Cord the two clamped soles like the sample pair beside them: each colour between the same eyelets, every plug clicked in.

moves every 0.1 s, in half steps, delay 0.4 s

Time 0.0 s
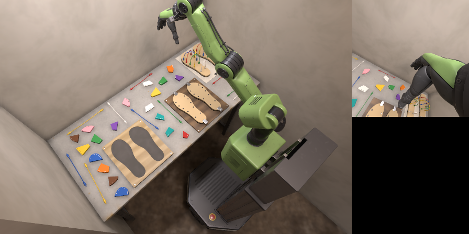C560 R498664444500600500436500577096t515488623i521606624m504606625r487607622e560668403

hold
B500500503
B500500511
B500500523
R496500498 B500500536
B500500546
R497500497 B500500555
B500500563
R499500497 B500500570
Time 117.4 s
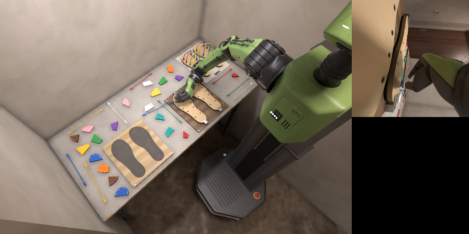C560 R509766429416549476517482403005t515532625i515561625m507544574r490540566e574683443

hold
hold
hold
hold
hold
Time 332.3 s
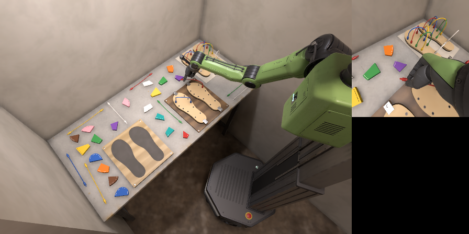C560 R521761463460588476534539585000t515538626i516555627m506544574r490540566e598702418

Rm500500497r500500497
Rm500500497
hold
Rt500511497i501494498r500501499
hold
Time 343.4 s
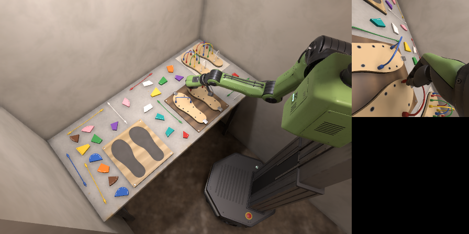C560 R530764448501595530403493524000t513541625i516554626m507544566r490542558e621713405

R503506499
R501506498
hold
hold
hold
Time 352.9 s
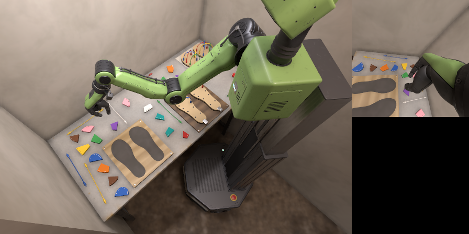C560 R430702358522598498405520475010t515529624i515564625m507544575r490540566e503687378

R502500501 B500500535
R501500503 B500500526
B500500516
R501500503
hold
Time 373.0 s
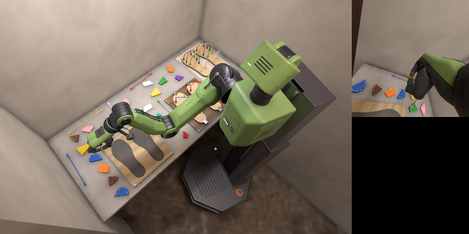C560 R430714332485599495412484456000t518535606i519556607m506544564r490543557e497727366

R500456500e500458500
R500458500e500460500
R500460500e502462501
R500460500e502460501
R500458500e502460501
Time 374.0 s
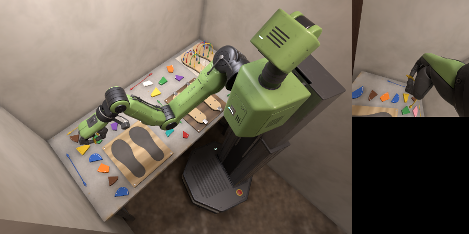C560 R430692332485599495412484456000t518535606i519556607m506544564r490543557e497705366

R502458501e502460501
R500462500e504462502
R500472500e507468503
R500484500e505480503
R500494500
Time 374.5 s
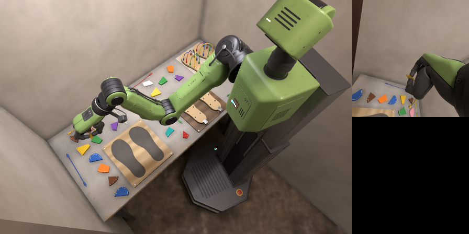C560 R430681332485599495412484456000t518535606i519556607m506544564r490543557e497693366

hold
hold
hold
hold
B500500498
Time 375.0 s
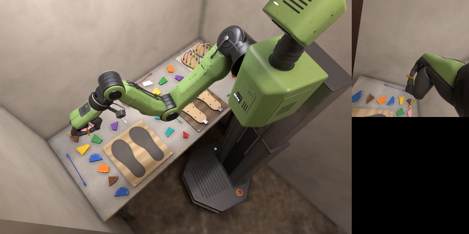C560 R430676332485599495412484456000t518535606i519556607m506544564r490543557e498689366

B500500492
B500500482
B500500472
R501498503 B500500463
B500500455
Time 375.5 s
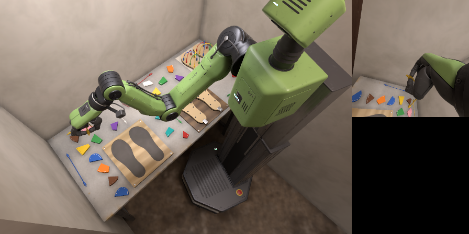C560 R429676334485599495411484457000t518535606i519556607m506544564r490543557e498689367

B500500448
R499500502 B500500441
B500500435
R501500503 B500500430
B500500425
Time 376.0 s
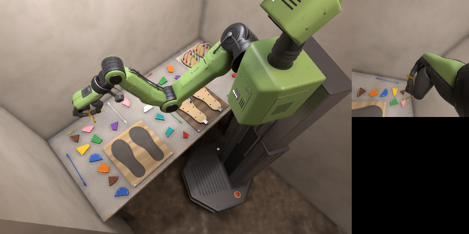C560 R427676357484599497406484470000t518535606i519556607m506544564r490543557e500689380

R502498501499502502500 B500500421
B500500418
R502500501500500500500 B500500417
B500500416
B500500416
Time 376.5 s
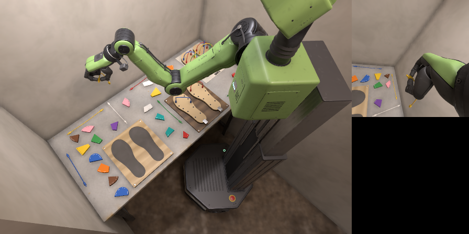C560 R432676400484599502401484496000t518535606i519556607m506544564r490543557e508689403

R500498500 B500500417
B500500420
B500500424
B500500428
B500500433
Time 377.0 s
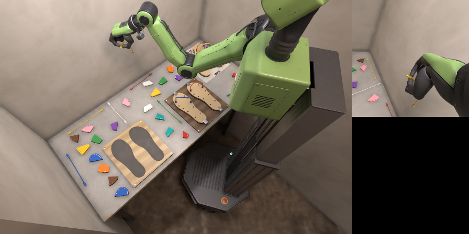C560 R451676446485599506405484527000t518535606i519556607m506544564r490543557e525689425

B500500439
B500500447
R498500499 B500500454
B500500461
B500500470
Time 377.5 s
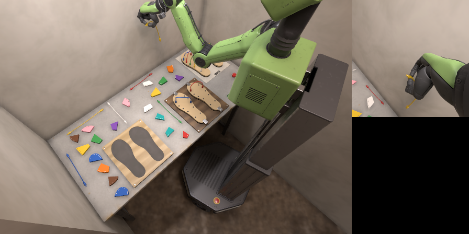C560 R478676478487599510415484550000t518535606i519556607m506544564r490543557e544689440

B500500479
R498500499 B500500488
R497500497 B497500495
B487500500
R501498498 B474500501
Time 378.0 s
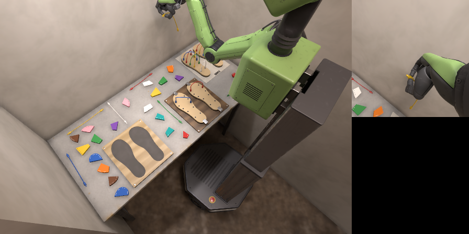C560 R494676492488599512422484561000t518535606i519556607m506544564r490543557e554689445

B467500501
B472500500
B486500501
B497500510
B501500523
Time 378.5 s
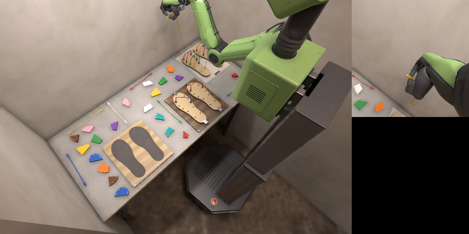C560 R501676487489599511423484561000t518535606i519556607m506544564r490543557e561689439

B501500531
R501496494 B501500526
hold
R505498498
R502502505500500500500
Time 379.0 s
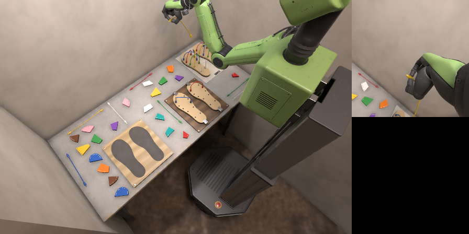C560 R497676480488599511420484557000t518535606i519556607m506544564r490543557e560689434

hold
R498500499
hold
hold
hold
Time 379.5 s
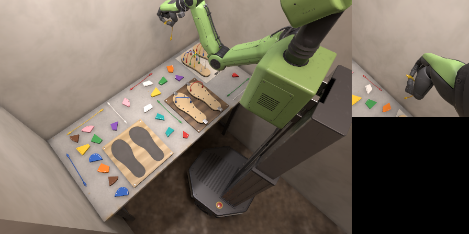C560 R495676477488599511418484555000t518535606i519556607m506544564r490543557e558689434

hold
hold
hold
hold
hold
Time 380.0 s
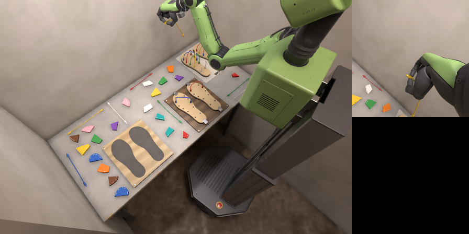C560 R495676477487599511418484555000t518535606i519556607m506544564r490543557e558689434

hold
hold
hold
hold
hold
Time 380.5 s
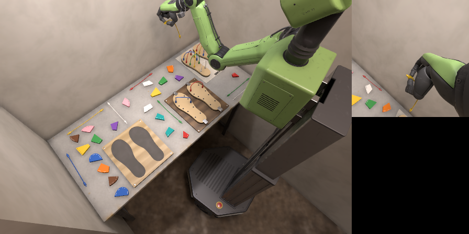C560 R495676477487599511418484555000t518535606i519556607m506544564r490543557e558689434

hold
hold
hold
hold
hold
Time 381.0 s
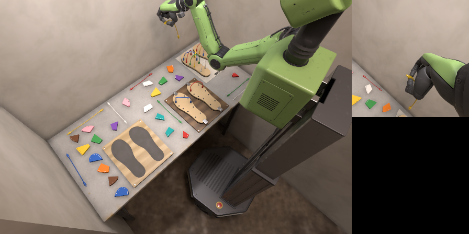C560 R495676477488599511418484555000t518535606i519556607m506544564r490543557e558689434

hold
R500498500
R500494500
R503490499
R514498498502502501500
R530512496502504501500
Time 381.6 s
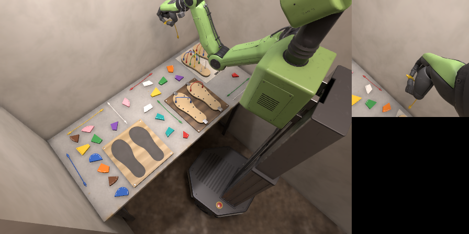C560 R495676477488599511418484555000t518535606i519556607m506544564r490543557e558689434

R547534493504506500500
R558552494504506500500
R561562491504506500500
R561562491506508501500
R561562493506508501500
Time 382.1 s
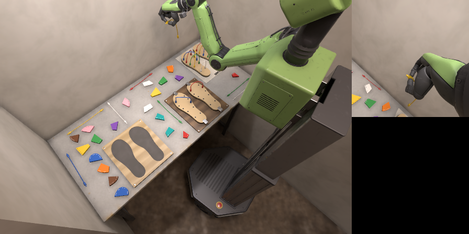C560 R499676476487598512420482557000t518535606i519556607m506544564r490543557e562693433

R559560492506506501500
R552550493504506500500
R540538494503504499500
R526526497503504499500
R516516499
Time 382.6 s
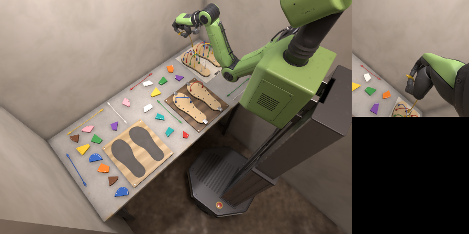C560 R515692474487597518424479561000t518535606i519556607m506544564r490543557e583707426

R507508499
hold
hold
hold
hold
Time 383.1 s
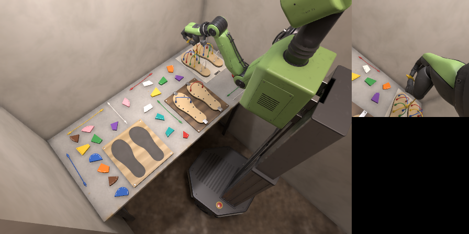C560 R524700473488597521426477563000t518535606i519556607m506544564r490543557e592711424

R500498500
R500488500e500488500
R500470500e500470500
R500454500e499458502
R500446500e494454504
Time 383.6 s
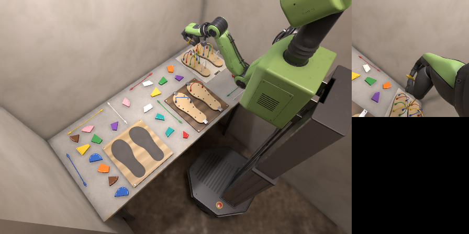C560 R524701473488597521425477563000t518535606i519556607m506544564r490543557e592711424

R500448500e494454504
R500454500e497456501
R500460500e501458498
R500466500e506460496
R500478500e510470493
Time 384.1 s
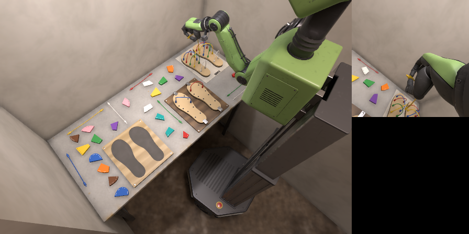C560 R524690473488597521426477563000t518535606i519556607m506544564r490543557e591701425

hold
hold
hold
hold
hold
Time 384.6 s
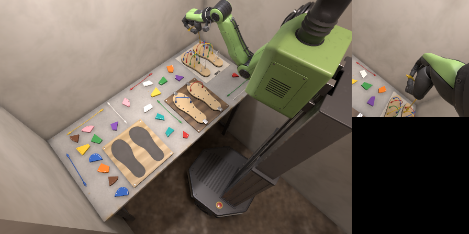C560 R524682473488597521426477563000t518535606i519556607m506544564r490543557e593692424

hold
B500500495
B500500480
B500500463
R504500500 B500500453
R504500500 B500500456
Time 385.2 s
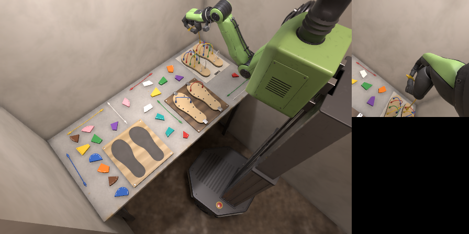C560 R524682473488597521426477563000t518535606i519556607m506544564r490543557e593692424

B500500471
hold
R494500499
hold
hold
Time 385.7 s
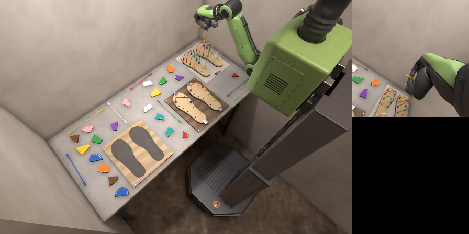C560 R541682482491597523435477572000t518535606i519556607m506544564r490543557e603692424

hold
hold
hold
hold
hold
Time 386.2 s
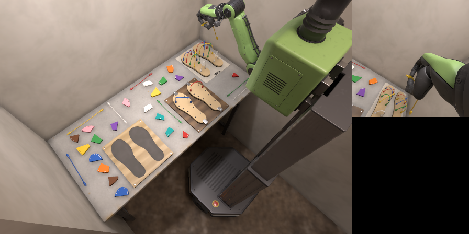C560 R541682483492597523435477573000t518535606i519556607m506544564r490543557e602692424

hold
hold
hold
hold
hold
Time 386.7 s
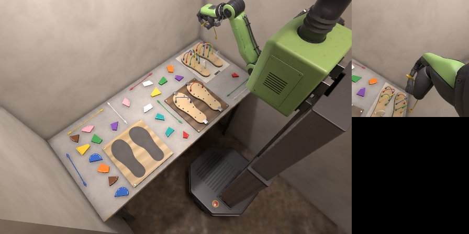C560 R541682483492597523435477572000t518535606i519556607m506544564r490543557e602692424

Rt502503499i500497499
hold
R501502498
R505506498
R511512496498502499500
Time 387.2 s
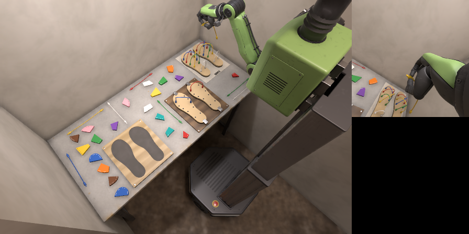C560 R541682483492597523435477573000t518535606i519556607m506544564r490543557e602692424

R521522492499502497500
R532536488499504497500
R544550485498506495500
R554558483498506495500
R559562483498506495500
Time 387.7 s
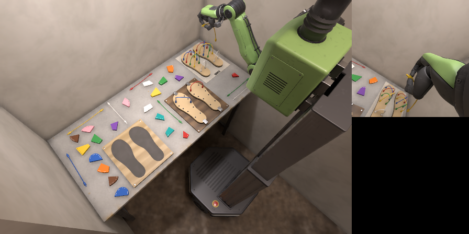C560 R543684482492597522436478573000t519535606i519556607m506544564r490543557e606693422

R558562480500506496500
R558562480500504496500t499503499
R559562483500504496500
R559562483499504497500
R560562484499504497500
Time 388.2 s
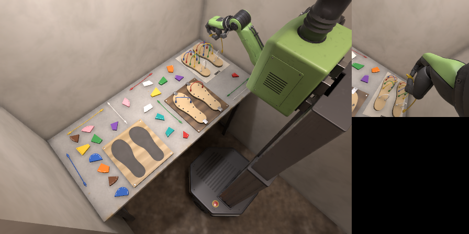C560 R556698478497598521438482577000t519535606i519556607m506544564r490543557e626696414

R560562484497502497500
R560562486496502498500
R561560487
R555562486496500498500
R532566484493500497500
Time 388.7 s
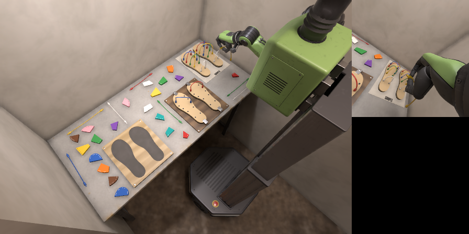C560 R572715473501598520440484579000t518535606i519556607m506544564r490543557e649691407

R507570481491500496500
R480572476490498498500
R464572468489496499500
R457568465489496499500
R459566465489494499500
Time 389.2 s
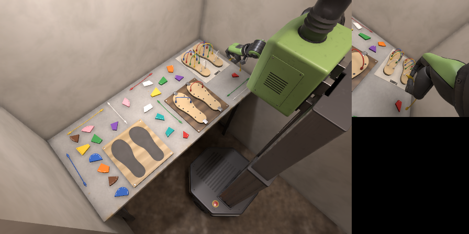C560 R585732469503599516441489580000t518535606i519556607m506544564r490543557e659686402

R459568465490494502500
R459568465492494503500
R458566463494494504500
R460564464494496504500
R468564470496496505500
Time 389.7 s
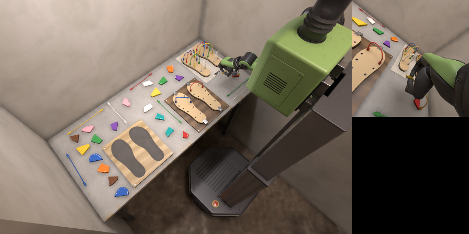C560 R575751460503600506437497578000t518535606i519556607m506544564r490543557e644694391

R477558478497498503500
R487548485
R491534491499500502500
R494522495
R497512497500500500500
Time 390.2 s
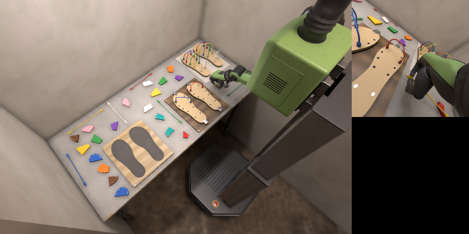C560 R566769452500600501434499575000t518535606i519556607m506544564r490543557e632697386

R498506499
R500504500t500502499
R500502500t500501500i500499500
Rt500499500i500501500
Rt500497500i500503500
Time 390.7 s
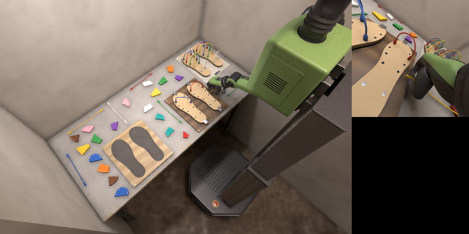C560 R564776450499600500434500575000t518535606i519556607m506544564r490543557e629697386

Rt500496500i499504499
Rt500496500
Rt500498500i499504500m500499504r500499503
Rm500500506r500498506
Rm500500506r500498507
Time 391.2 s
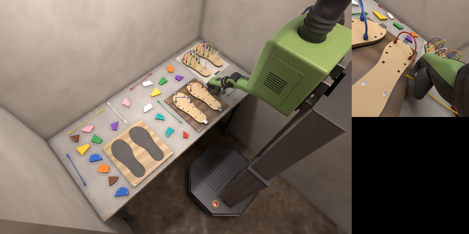C560 R564776450499600500434499575003t518533606i519558608m506544564r490543557e629697386

Rm500500506
Rm500500502r500499503
Rm500500502r500500502
Rm500500502
R500498500r500500501
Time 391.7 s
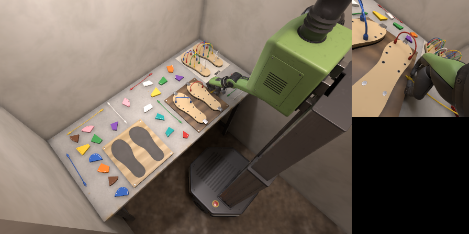C560 R564776450499600500434500575008t518531606i518563607m506544570r490541563e629697386

R500490500
R500482500
R500476500
R500474500
R500478500
R498486499
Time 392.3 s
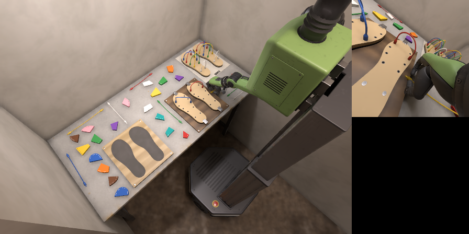C560 R564775450499600500434500575008t518531606i518563607m506543574r490540566e630697386

hold
hold
hold
R500500500
hold
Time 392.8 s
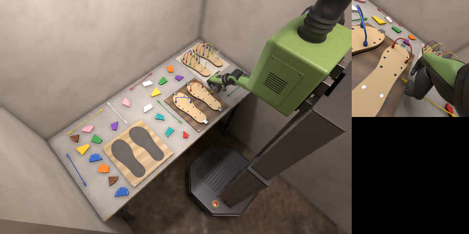C560 R564769450499600500434499575008t518531606i518563607m506543574r490540566e631697385

Rt500498503i499503504
Rt500489512i497514514
Rt501472518i497530517
Rt499465514i498533511
Rt500469505i501526502
Rt497483500i501514499
Rt498492499
hold
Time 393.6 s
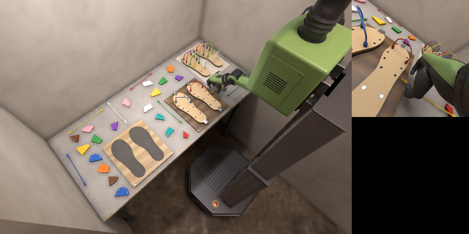C560 R564770450499600500434500575037t518513622i514586624m506543574r490540566e631697385

hold
hold
hold
hold
hold
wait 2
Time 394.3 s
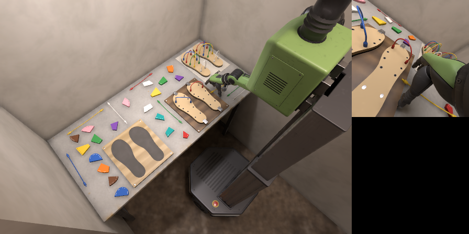C560 R564770450499600500434500575071t516488623i515606624m506543574r490540566e631697385

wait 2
R510484498502504505500t500508501i500491502
R521470497503508508500t500516501i500483502
R535460496505512513500i500484501
R541454497506512516500t499512500i500488500
R546446495506512520500t499513500i500489500
R548442491507512523500t500514500i500488500
R550440488506508525500t500513500i500488500
R549440485503504526500t500510500i500488500
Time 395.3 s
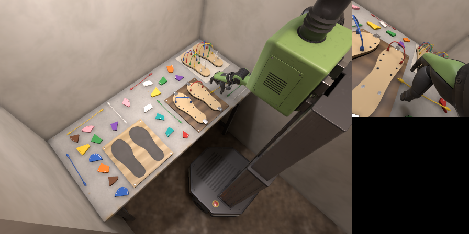C560 R570762449490599503440492580046t516504624i515588625m506544574r490540566e641694381

R540446485502500523500t500509500i500488500
R528454487500498520500t500509500i500494500
R518464489500496515500t500508500i500494500
R513470491499496513500t500502499i500495499m500500499
R510478493498496508500t500502500i500497500m500500501
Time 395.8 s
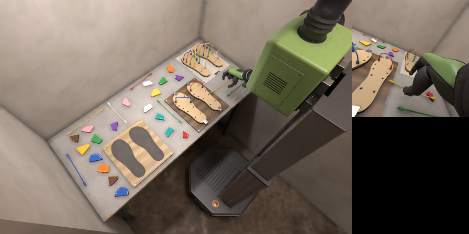C560 R581746446469595509449476582020t515522625i515570626m506543574r490540566e664682380

R507484494499498506500t500502499i500497499m500500499
Rt501507499i501494499m500500498r500500498
Rt500501500i500499500m500501500r499500500
R498500499500500500500t500503499i500496499m500500499r500500499
Rt499498501i499504501m500500502r500500501
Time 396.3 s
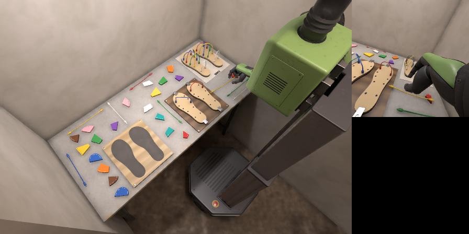C560 R585738444459591506449471581010t515528624i515563625m506543574r490540566e674675383

R500500500
Rm500500501
Rt500499500 B496500500
B484500500
B468500500
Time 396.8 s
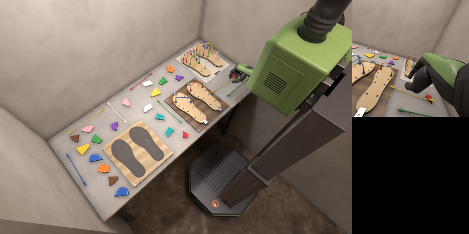C560 R585738444459591506449471581007t515531624i515562625m506544574r490540566e674675383

B455500500
B448500500
B447500500
B453500500
B466500501
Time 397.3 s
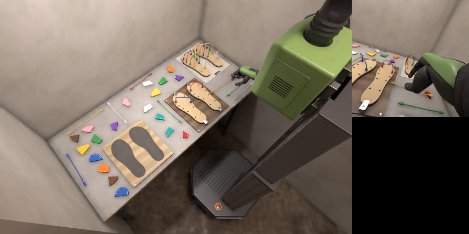C560 R592738436459591506449472581009t515530624i515563626m506544574r490540566e682675375

B483500501
B496500504
B501500513
B501500527
B500500540
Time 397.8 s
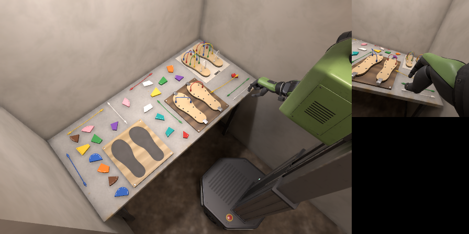C560 R608738420458591507449471581009t515530624i515563626m506544574r490540566e697675360

R502498496 B500500550
B500500559
B500500567
B500500573
B500500576
